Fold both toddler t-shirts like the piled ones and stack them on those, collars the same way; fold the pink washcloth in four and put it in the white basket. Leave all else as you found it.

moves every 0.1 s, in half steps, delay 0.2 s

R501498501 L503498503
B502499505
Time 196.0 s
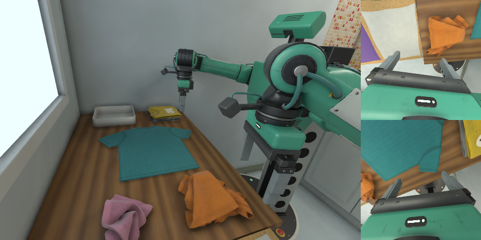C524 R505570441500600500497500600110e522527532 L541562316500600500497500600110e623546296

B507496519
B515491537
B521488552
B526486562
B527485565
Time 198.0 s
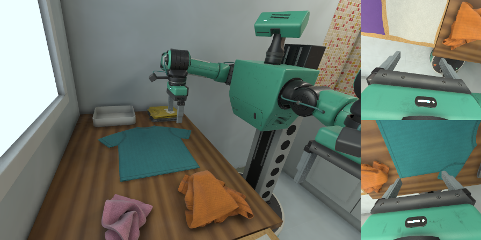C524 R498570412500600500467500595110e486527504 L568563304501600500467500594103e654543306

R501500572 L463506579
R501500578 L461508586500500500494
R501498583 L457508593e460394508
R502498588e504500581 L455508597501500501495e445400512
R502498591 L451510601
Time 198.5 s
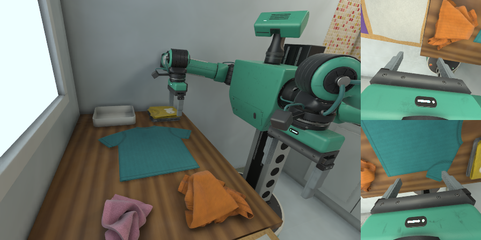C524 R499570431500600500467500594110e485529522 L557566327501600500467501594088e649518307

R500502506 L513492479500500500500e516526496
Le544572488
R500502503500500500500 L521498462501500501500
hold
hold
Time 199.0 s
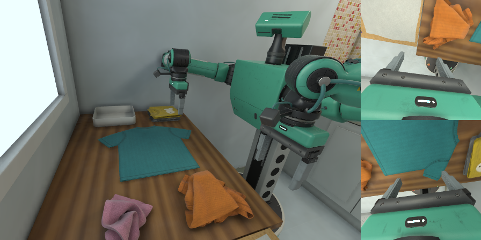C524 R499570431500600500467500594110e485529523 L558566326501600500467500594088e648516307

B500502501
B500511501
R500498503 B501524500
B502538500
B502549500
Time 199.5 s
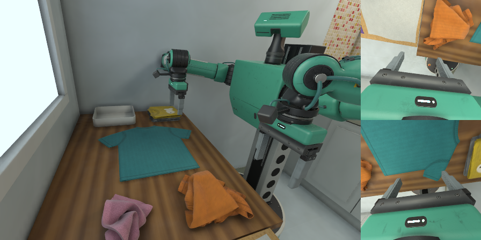C524 R499570429501600499467501594110e486529519 L558565323501600498467502594088e649516303

B502559500
B503563499
B503564500
B503560500
B502553500
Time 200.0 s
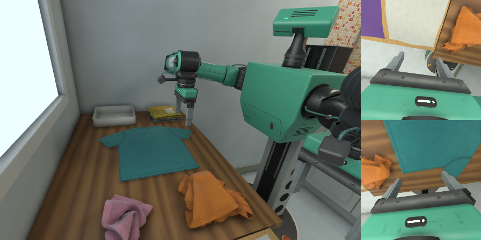C524 R508570399500600500467500594110e495529490 L567565293501600499467501594088e657516274

L500494508 B502545499
B502533499
B501519500
hold
hold
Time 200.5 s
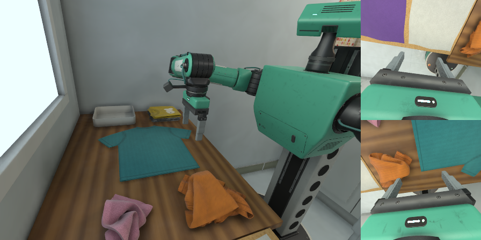C524 R514570378500600500467500594110e500529471 L573566273501600500467501594088e663516254

hold
hold
hold
hold
hold
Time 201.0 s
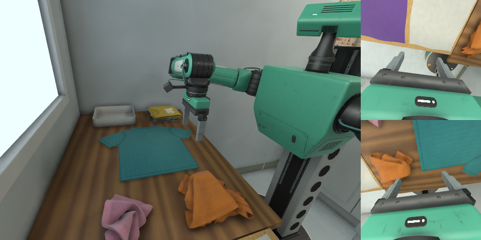C524 R514570379500600500467500594110e500529470 L573566273501600499467501594088e663516254

hold
hold
R501500501 L501500501
Re500498497 Le497492500
Re499496499 Le499490499
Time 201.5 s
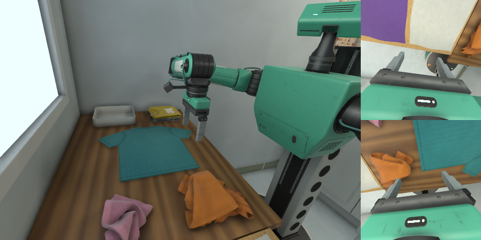C524 R514570379500600500467500594110e501529470 L573566274501600499467501594088e663516254

Re499494499 Le497486497
Re499492499 Le497484497
Re499490499 Le497482497
Re500490500 Le497480497
Re500488500 Le497476497
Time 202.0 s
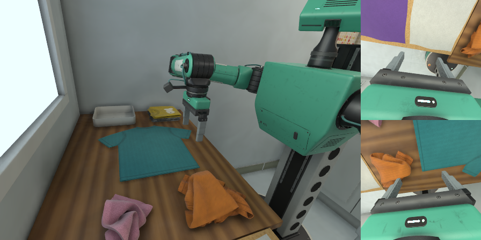C524 R514570379500600500467500594110e500527470 L573566273501600499467501594088e663513253

Re500486500 L501500501e496474499
R503500503e500484500 Le496472499
Re500484500 Le496470499
Re500484500 Le494468497
Re500484500 Le494466497
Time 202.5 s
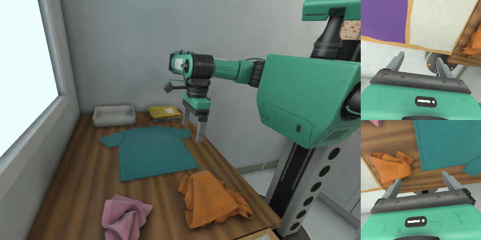C524 R514570379500600500467500594110e500523471 L573566273501600499467501594088e663508253

Re500482500 Le494462497
Re500480500 Le493458499
Re500482500 Le492458497
Re501482499 Le490456499
Re501482499 Le489454497
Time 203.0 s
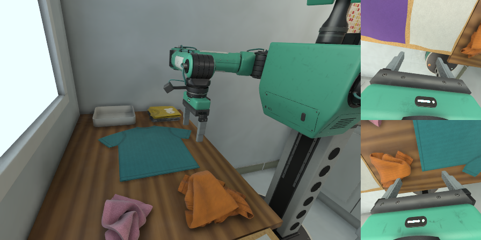C524 R514570379500600500467500594110e500518471 L573566273501600499467501594088e662499252

Re501480499 L500498503e487452498
Re501482499 Le487456498
Re501484499 L501496501e487458498
Re501484499 Le486456497
Re503480497 Le482450498
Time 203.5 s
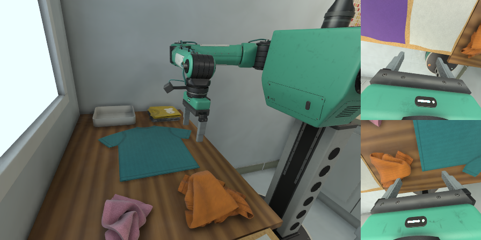C524 R514571379500600500467500594110e500513471 L573566274501600499467501594088e660488252

Re503480497 Le480450497
Re503480497 Le477448497
Re503478497 Le475444497
R503498503e503480497 Le476450498
Re503484497 Le479460498
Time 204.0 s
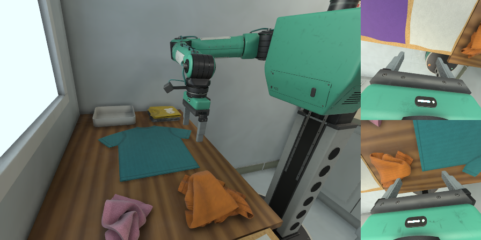C524 R514570379500600500467500594110e501507471 L573566273501600499467501594088e656476251

Re503490497 Le482468498
R501496501 L500496503e482472498
R500496503 Le484480498
R500496503 Le486482500
L501494501
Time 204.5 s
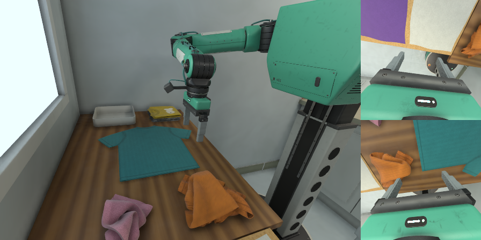C524 R514570379500600500467500594110e501504471 L573566274501600499467501594088e652468251

Re500496497 Le492490500
hold
hold
hold
hold
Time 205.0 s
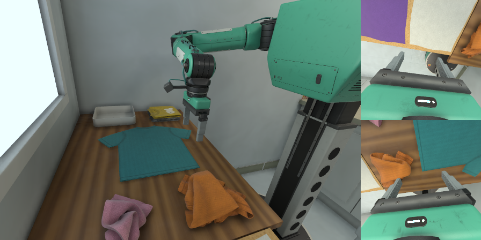C524 R514570379500600500467500594110e502503471 L573566273501600499467501594088e651467251

hold
R503498503499498499500
R504502504499492499500e503514506
R508506506497488497500e506526511
R511508509493482496500e508534517
R511510511492478494500e513544524
R511512514492474494500e517554528
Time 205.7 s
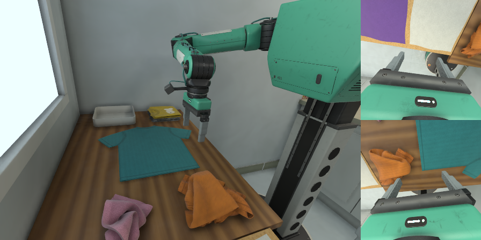C524 R515572380503600497459503591110e503507473 L573566273501600499467501594088e651467251

R513516518490468496500e522562534
R510520524489464497500e527566541
R510522530487464496500e532566547
R507524535487462498500e539570551
R504526544487460501500e548572557
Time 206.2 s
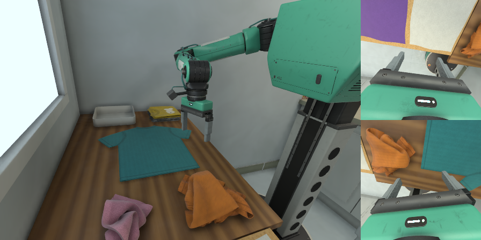C524 R518576385509599490435514575110e509523483 L573566273501600499467501594088e652467251

R502528554487458501500e555570561
R500530562487458504500e559562565
R495532569490458507500e563558564
R495534578493458510500e567552566
R497534585496460510500e570544566
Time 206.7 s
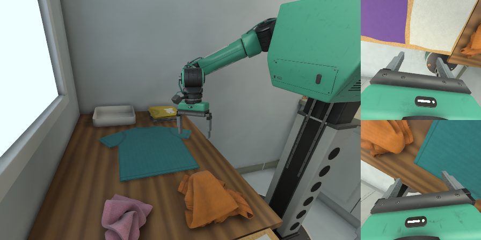C524 R517585401511598482410518540110e523540500 L573565273501600499467501594088e652467251

R497532590500460511500e570536566
R497530596501460513500e572528564
R497528596504460513500e569520561
R498524595506462511500e565512557
R501520592507464510500e560506553
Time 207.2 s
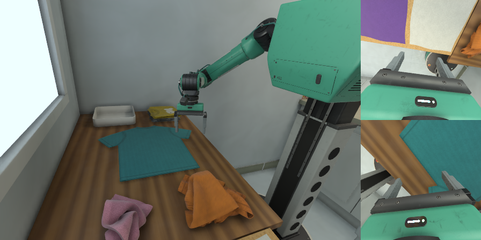C524 R516593425507599486400507506110e542549518 L573565274501600499467501594088e651467251

R502516588510466510500e553500548
R504512581511468509500e546498541
R505510574510472507500e542496534
R504506564508476506500e537494531
R504504552507480504500e527492524
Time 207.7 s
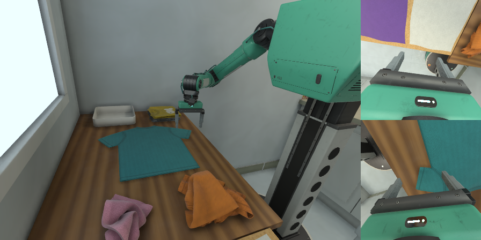C524 R517597444502600494402501479110e556549531 L573565274501600499467501594088e651467251

R504502541508484503500e520494517
R503500528506490503500e513496510
R501498516503494500500e507500504
hold
R501500501500500500500
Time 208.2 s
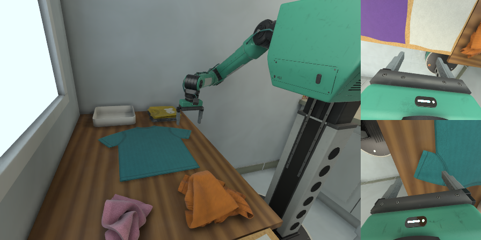C524 R517598454500600500406500467110e562547535 L573565274501600499467501594088e651467251

hold
hold
R501498501
hold
R503496503
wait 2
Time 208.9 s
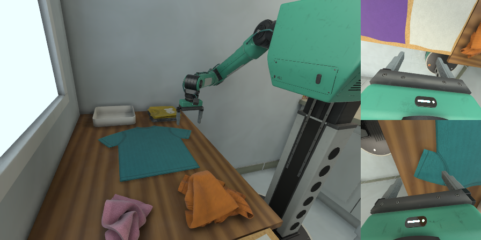C524 R517598454500600500406500467110e562547536 L573565274501600499467501594088e651467251

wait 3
L504498499
L507498496501498501500
L509498492
L510498490501498501500e517506500
L511498489501498501500e516506502
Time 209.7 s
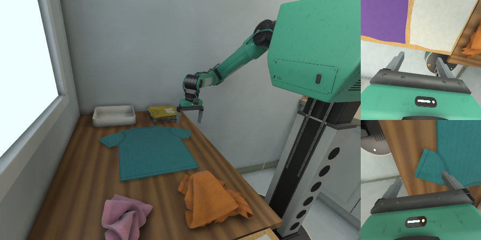C524 R517598454500600500406500467110e562547536 L574565272500600500466500594088e654468251

L513498487501498501500e521512502
L516500487501498501500e527520502
L516502487503498503500e525524503
L516506490506498503500e528530503
L514508494507498504500e530536504
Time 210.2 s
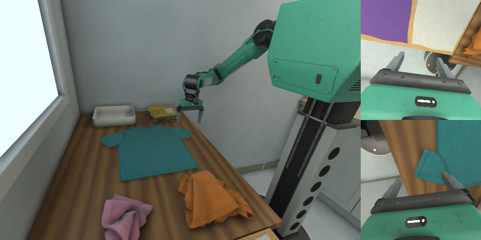C524 R517598454500600500406500467110e562547536 L577566269499600502465498594088e661473251

L510510499507500504500e531540503
L507512504508502506500e525550506
L506514509510504504500e523552506
Re499506499 L498516516511506506500e517558506
L493518524511508506500e511562506
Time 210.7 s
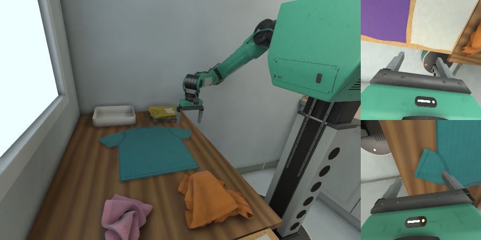C524 R517598454500600500406500467110e562546536 L578569269495599510466489593088e669486252

L483518531513510507500e501572507
L479522541514514509500e496582510
L467520549514518509500e484586510
L459516558514520509500e470586510
L450512563514522511500e457582511
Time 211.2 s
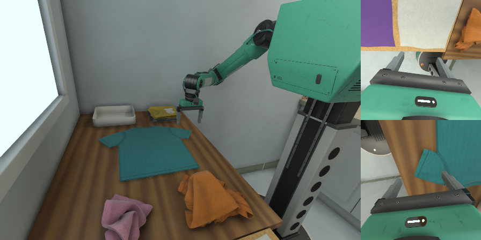C524 R517598454500600500406500467110e562547536 L573575278491597523477476594088e669504254

L443508570514526511500e449578511
L439502577511528511500e436572512
L434500587511530511500e424568514
L434498599510532510500e414564515
L434496610510536510500e401558519
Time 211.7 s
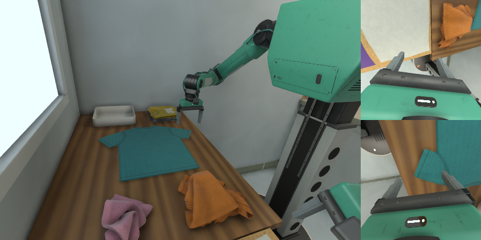C524 R517598454500600500406500467110e562547536 L557577297489593536503464593088e654524257

L436492614507538510500e392548522
L440486618504538507500e387536525
L444480617500538508500e382524526
L450476614497540508500e381510527
L457474610494540508500e381500530
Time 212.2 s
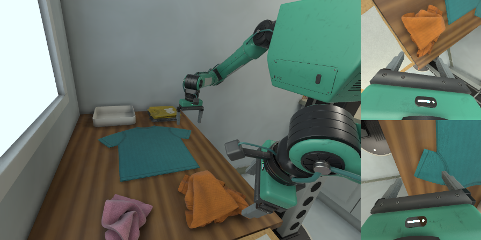C524 R517598454500600500406500467110e562547536 L539575330497590543540461583088e626535263

L463470602493540510500e384488533
L468470596490540510500e388478535
L475470586487538510500e394470537
L481472580484536510500e401466539
L485476571483534508500e408460538
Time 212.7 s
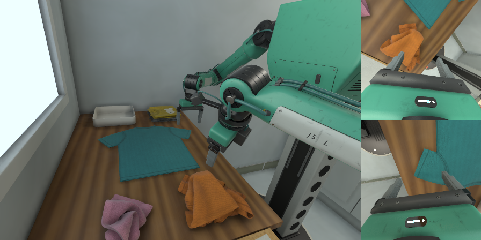C524 R517598454500600500406500467110e562547536 L530568353504593536568472568088e596531272

L490478564482532507500e415456539
L493482555482528507500e423454539
L497484545482526507500e435456536
L497486537482524507500e442458535
L498486530483520508500e450458532
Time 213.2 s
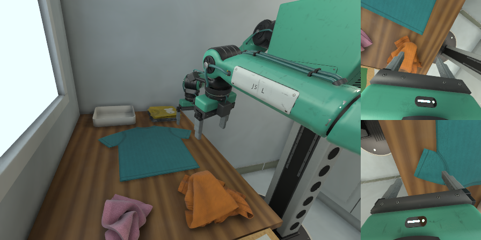C524 R517598454500600500406500467110e562547536 L527563369505598518586487549088e575520282

L498488524484518507500e457460528
L498490518486516506500e464464527
L500492514487512504500e472470522
L501494510491508503500e480478517
L501496507494506503500e486486511
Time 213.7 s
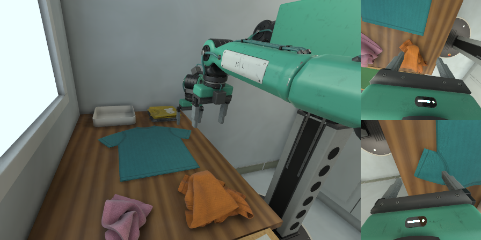C524 R517598454500600500406500467110e562547536 L526561375501600503593498536088e564510289

L500496503496504501500
hold
hold
hold
hold
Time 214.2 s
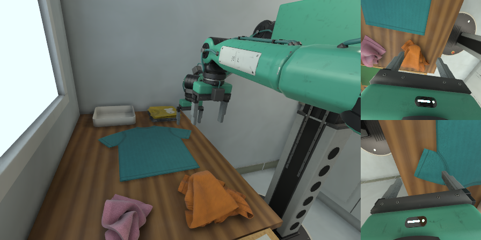C524 R517598454500600500406500467110e562547536 L526560377500600500594500533088e562508291

hold
L506498497
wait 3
R501500499501500501491 L500518503501500501474
R501504499501500501478 L499540507501500501469
R503506497 L494558511
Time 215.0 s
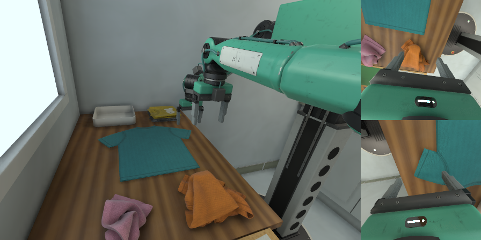C524 R517598454500600500406500467101e562547536 L526562377500600500594500533076e562509291

R504508499500500500485 L491566514500500500494
R504510499 L493576516
R503510497500500500484 L491580517500500500493
R503510497 L493582516
R501510499500500500487 L491580517501500501495e500534525
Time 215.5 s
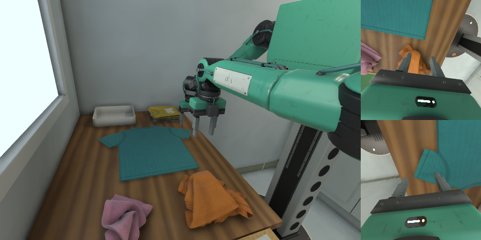C524 R517600454500600500406500467063e562548535 L524578380501600500594499533044e562519296

R501508499 L491578517
R501508499500500500491 L491570514500500503496
R503508500 L494562511
R503504500 L494548508
L499528504
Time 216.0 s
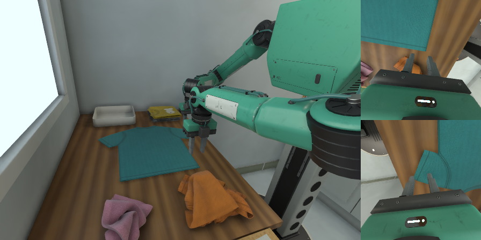C524 R517603454500600500406500467035e563549535 L521599384500600500594500533035e563528303

L501508501
hold
hold
R501500499
hold
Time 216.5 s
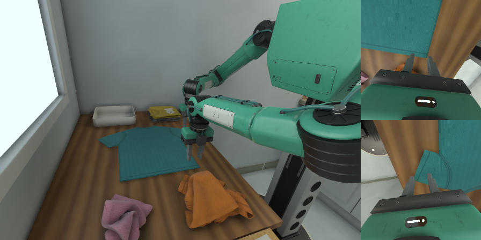C524 R517604454500600500406500467035e563549535 L520604385500600500594500533035e563530304

R500508500 L501506499
R499516501 L501514499
R497522500 L503522497
R496526499499500501500 L503524497
R497524500 L501524496500500500500
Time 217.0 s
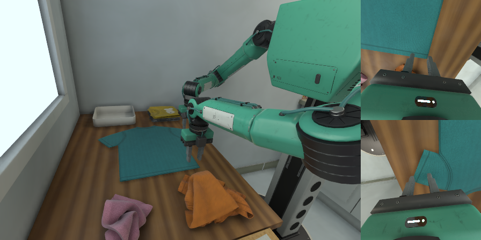C524 R516608454500600500406500467035e564549534 L521608385500600500594500533035e563531305

R496520501 L500520497
R497510500 L501512499
hold
hold
hold
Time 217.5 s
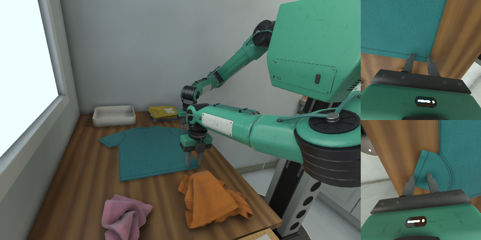C524 R515611454500600500406500467035e564550534 L520611385500600500594500533035e564533306

hold
hold
R503498497
L500498500
R503500497
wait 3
